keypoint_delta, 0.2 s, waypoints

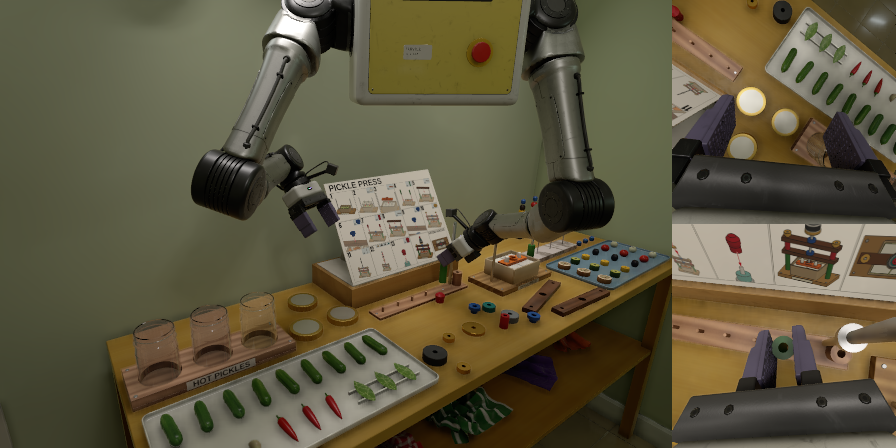R 325 479 1154, -55 71 44, 63 0 78, 20. L -36 314 966, 52 79 -32, -50 -2 -86, 94. Base. Camera 594, 0 31 95, 100 0 0

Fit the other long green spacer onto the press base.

R529472498504500501476500473 L500500500 B500500500
